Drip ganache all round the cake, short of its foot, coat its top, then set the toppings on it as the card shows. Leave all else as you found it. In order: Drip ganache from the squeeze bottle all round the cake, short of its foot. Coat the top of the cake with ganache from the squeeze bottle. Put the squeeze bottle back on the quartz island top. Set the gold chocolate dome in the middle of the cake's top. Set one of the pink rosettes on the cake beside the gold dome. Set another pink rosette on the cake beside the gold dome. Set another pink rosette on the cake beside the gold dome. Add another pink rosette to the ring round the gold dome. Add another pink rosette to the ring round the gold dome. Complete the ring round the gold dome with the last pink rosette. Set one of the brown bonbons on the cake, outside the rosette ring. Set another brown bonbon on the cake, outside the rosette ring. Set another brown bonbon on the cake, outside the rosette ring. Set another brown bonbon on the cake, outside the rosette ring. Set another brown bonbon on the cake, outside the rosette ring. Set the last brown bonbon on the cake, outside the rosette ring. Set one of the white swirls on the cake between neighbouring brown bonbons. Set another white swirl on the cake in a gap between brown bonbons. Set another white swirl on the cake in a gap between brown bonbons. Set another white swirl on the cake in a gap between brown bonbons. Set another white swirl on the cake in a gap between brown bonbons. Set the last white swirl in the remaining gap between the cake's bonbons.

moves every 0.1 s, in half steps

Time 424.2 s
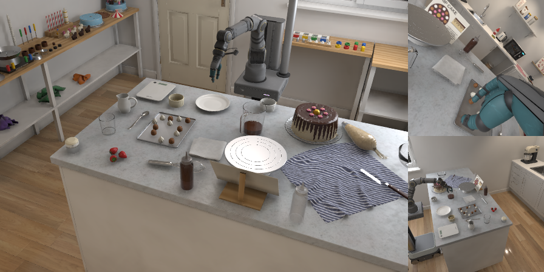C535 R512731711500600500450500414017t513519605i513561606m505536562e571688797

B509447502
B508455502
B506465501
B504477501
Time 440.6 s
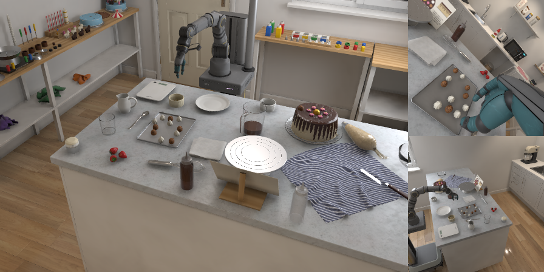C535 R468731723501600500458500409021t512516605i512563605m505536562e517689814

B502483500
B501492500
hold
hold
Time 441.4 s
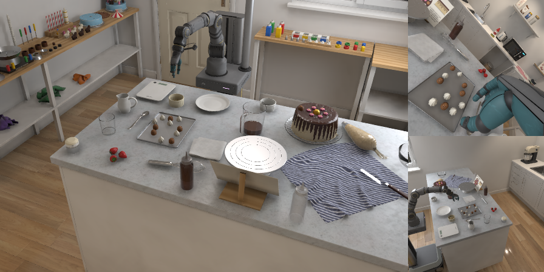C535 R464732723501600500458500409021t512516605i512563605m505536562e513689815

R473562449500506500500
R466582438500510500500t501499500
R465602437500512500500
R467616440500514500500
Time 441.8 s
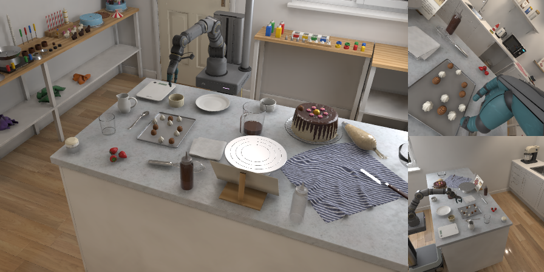C535 R460743715501600501454501411022t513516605i512563605m505536562e510695806

R473626449498516501500
R477630458498516501500
R484630468498514501500
R488626477498512501500
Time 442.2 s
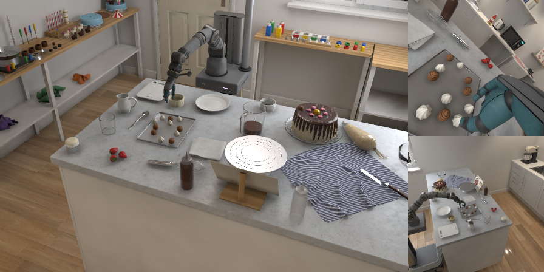C535 R456763707501600500447500415022t513515605i512563605m505536562e508705797

R492608486500510500500
R495586494
R497554497
R498528501498502501500
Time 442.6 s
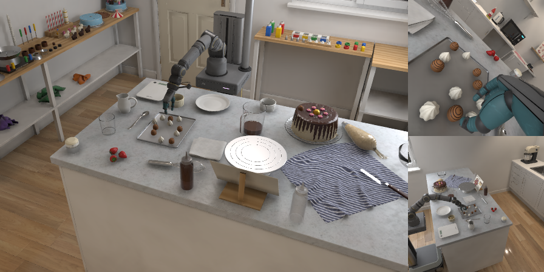C535 R455778705501600500443501418022t513515605i512563605m505536562e507710793

R498510501
hold
hold
hold
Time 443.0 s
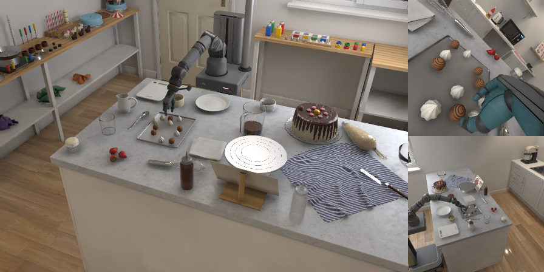C535 R455779705500600500443500418022t513515605i512563605m505536562e507710793

R502524499
R505546498
R505556498
R504546498
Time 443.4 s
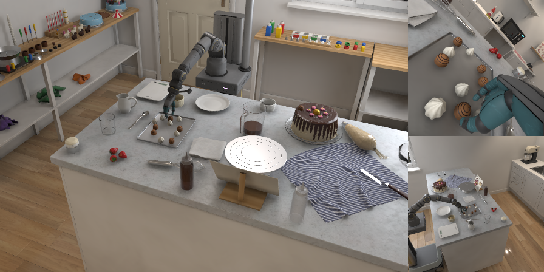C535 R455784705500600500443500418022t513515605i512563605m505536562e507712791

R502528499
R500514500
hold
hold
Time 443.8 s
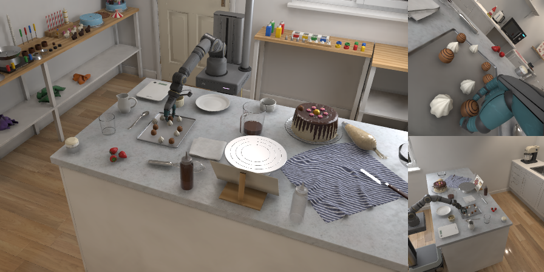C535 R456788705500600500443500418022t513515605i512563605m505536562e507714791

hold
Rt500503500i500497500
Rt500506500i500495500
hold
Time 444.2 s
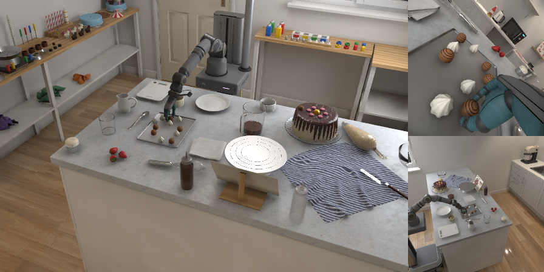C535 R456788705500600500443500418019t513517605i513561605m505536562e507714791

Rt500505500i500495500
Rt500505500i500495500
Rt500501500i500499500
Rt500505499i501495499m500500499
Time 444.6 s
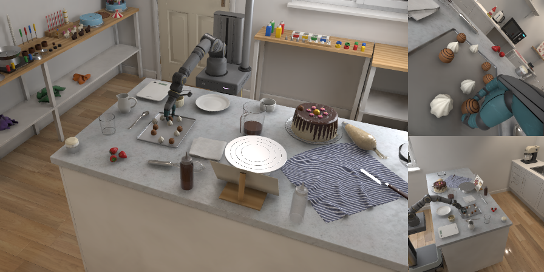C535 R456788705500600499443500418014t513521605i512558606m505536562e507714791

Rt500506498i501494498m500500497
Rt500508498i501492498
Rm500500497
Rm500500497
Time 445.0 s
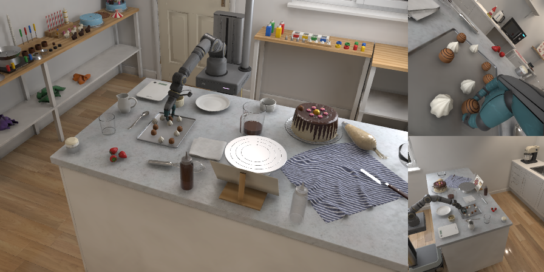C535 R456788705500600500443500418012t513522604i513557605m505536559e507714791

hold
Rt501507499m500500497
hold
hold
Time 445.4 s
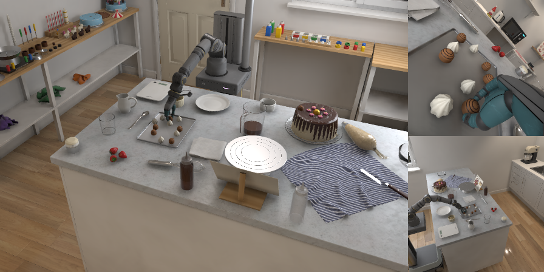C535 R456788705500600500443500418012t513522605i513557605m506537556e507714791

R498478501m500501498
R500452500
R505418502500498500500
R515394504500496500500
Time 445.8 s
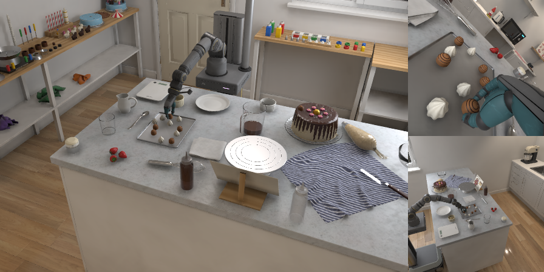C535 R456782705500600500443500418013t513522605i513557605m506538554e508712792

R533382510500490500500
R555380515500484500500
R576388519502476499500
R591396523502472499500
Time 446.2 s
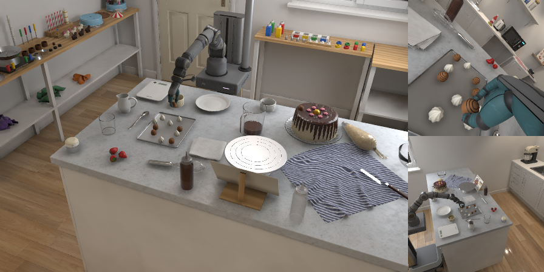C535 R463764706500600499449499414013t513522605i513557605m506538554e511702798

R604408526502468499500
R611418527500464500500
R619426530500462500500
R620432530500460500500
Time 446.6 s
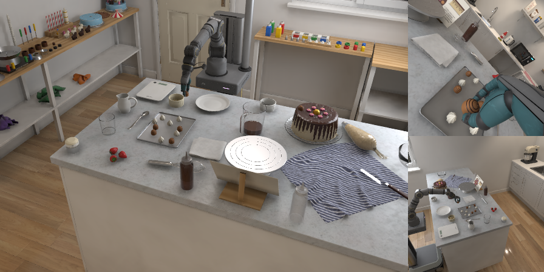C535 R480751710500600500465500406013t513522605i513557605m506538554e516693808

R623438531502460499500
R626444532502460499500
R628448533502460499500
R628452533500460500500
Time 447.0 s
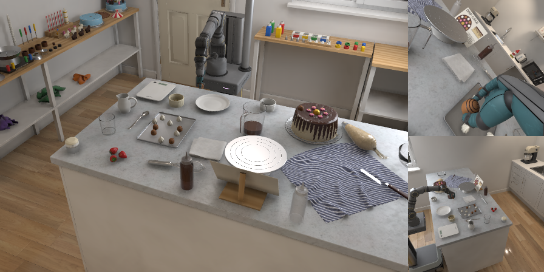C535 R499742715500600500486500401013t513522605i513557605m506538554e520687817

R630456532500462500500
R630460532500466500500
R628462531502470499500
R623466531501474497500
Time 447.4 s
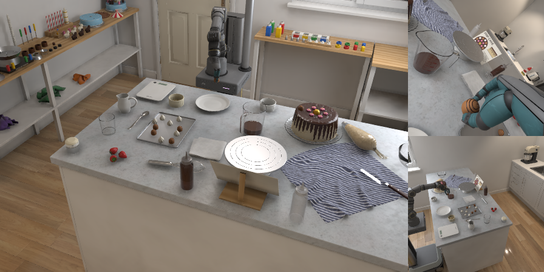C535 R520735720499600500506500400013t513522605i513557605m506538554e522684824

R605472525501478497500
R584480522499484498500t502507498
R554488513500490500500
hold
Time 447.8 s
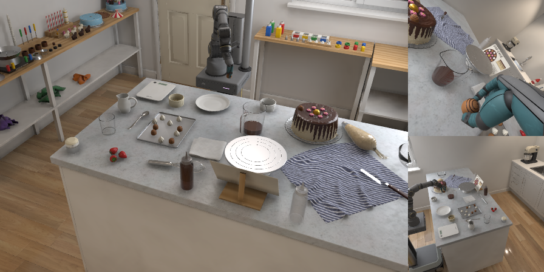C535 R535731724500600500516500401012t514522604i513557605m506538554e524683828

hold
hold
hold
hold
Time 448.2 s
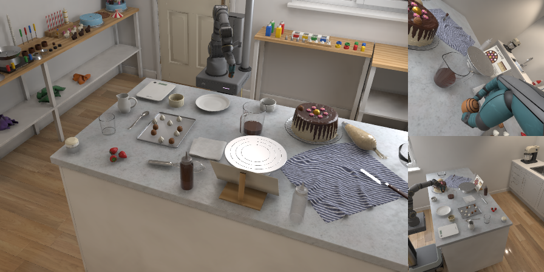C535 R536731724500600500516500401012t514522604i513557605m506538554e524683828

B499505500
B499513500
B498523500
B497532500
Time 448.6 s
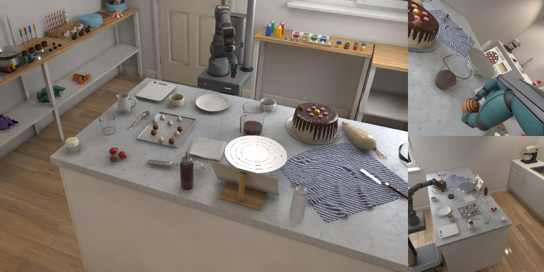C535 R540731723500600500516500401012t514522604i513557605m506538554e529683826

B495541499
B495549499
B494555499
B493560500
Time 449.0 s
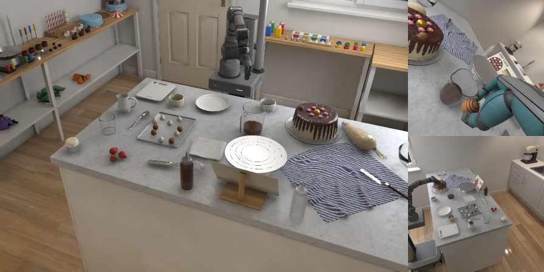C535 R560731717500600500516500401012t514522604i513557605m506538554e548683821

B493565500
B493569499
B493570499
B492570499
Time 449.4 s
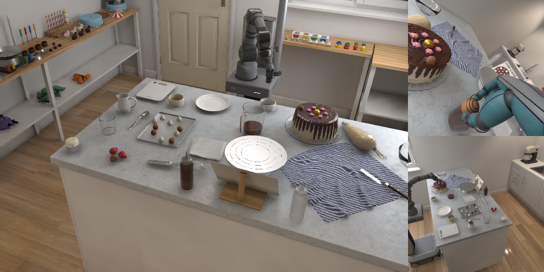C535 R587731709500600500516500401012t514522604i513557605m506538554e575683812

B492569500
Rt500507499 B493567500
B493564499
B494559499
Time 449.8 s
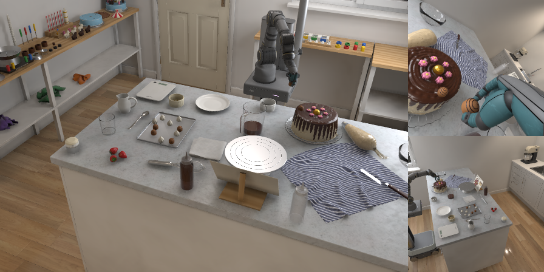C535 R615731701500600500516500401012t514522605i513557605m506538554e603683804

B494553499
B495546500
B496538500
B497529500
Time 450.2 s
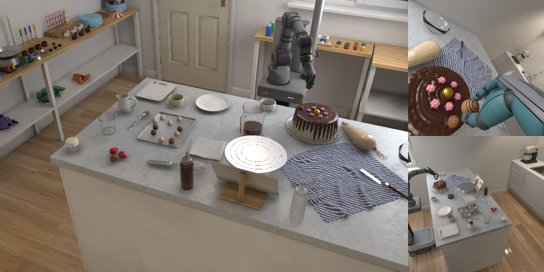C535 R634731695500600500516500401012t513522605i513557605m506538554e622683799

B498519499
B499510500
hold
hold
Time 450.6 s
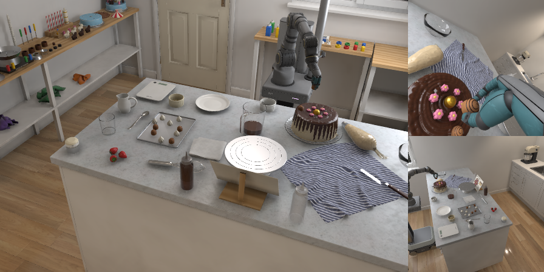C535 R639731693500600500516500401012t513522605i513557605m506538554e628683797

hold
hold
hold
hold
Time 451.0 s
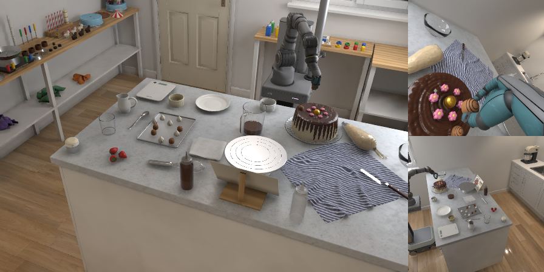C535 R639731693500600500516500401012t513522605i513557605m506538554e627683797

R497500497
R488506479500502500500
R479514457500504500500
R467530427500510500500
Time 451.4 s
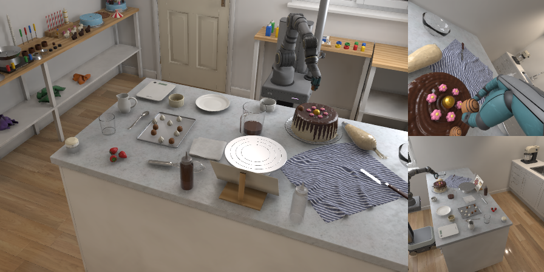C535 R638732691500600500515500401012t513522605i513557605m506538554e628684795

R458544405500514500500
R454566396500518500500
R453584400500518500500
R464602424499514498500
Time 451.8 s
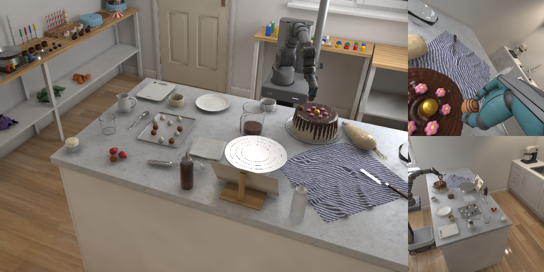C535 R632741676500600501507501400012t513522605i513557605m506538554e628691780

R476610451497510499500
R488600477
R494578492
R497550497
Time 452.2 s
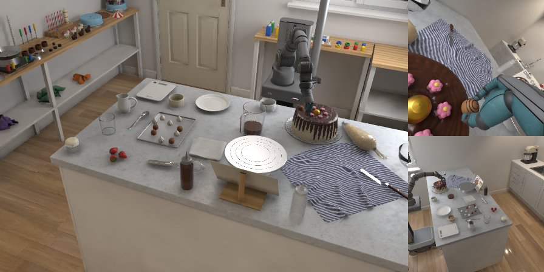C535 R629756670500600500503500400012t513522605i513557605m506538554e628696773

R497524499500500500500t499507498
R498510501
hold
hold
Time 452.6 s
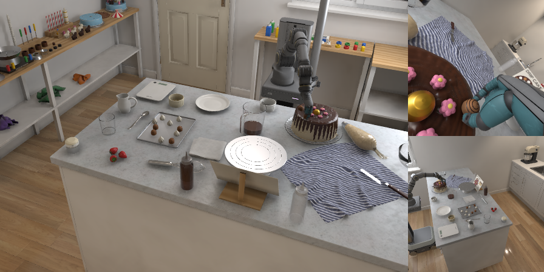C535 R629760670500600500503500400012t512522604i513557605m506538554e628696772

hold
R498500501t501505499i501495499
Rt500502500i500498500
Rt500499500i500501500
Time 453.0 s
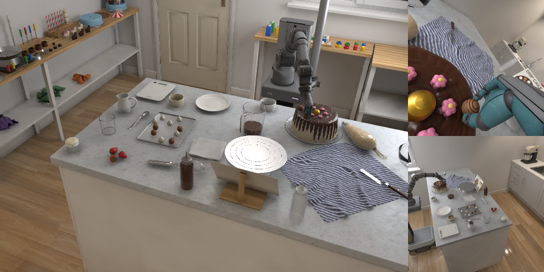C535 R629760670500600500503500400013t512522604i513557605m506538554e628696773

Rt500499500i500501500
R498488501t500498500i500502500
R496472502t500498500i500502500
R493446503t500497500i500503500
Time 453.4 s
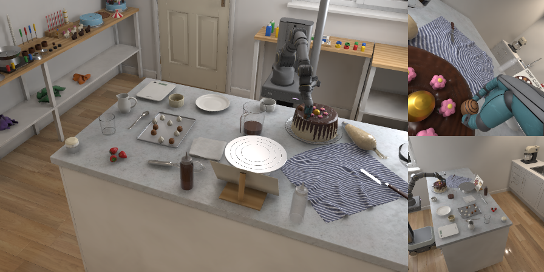C535 R629759670500600500503500400016t512520605i513560605m506538554e628696773

R483426505500502500500t500496500i500502500m500499502
R456418515500506500500t501497500m500500505
R428418525500512500500
R401428538500520500500i500501500m500500505
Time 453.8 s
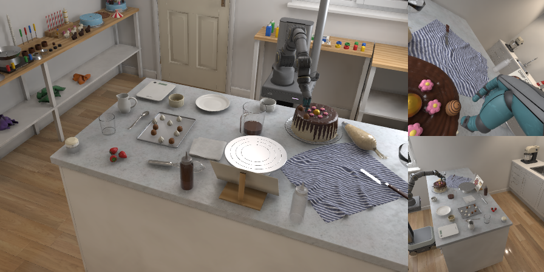C535 R624747671500600500500500400020t512517605i513562605m506537558e627694776

R386438544500524500500m500499504
R379450547500528500500
R375458549500532500500
R373464548500534500500m500500501
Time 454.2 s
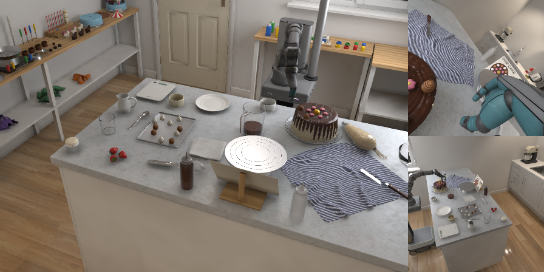C535 R606738678500600500486500401020t513516605i513562605m506536562e623690781

R371468549500534500500
R371472549500532500500
R371476549502530499500
R377478548502526499500
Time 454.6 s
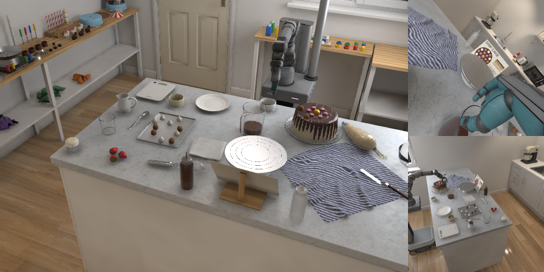C535 R586734686500600500469500405020t513516605i513563605m506536562e620688785

R386482544500522500500
R406486535501516502500
R429490527501512502500
R455494518
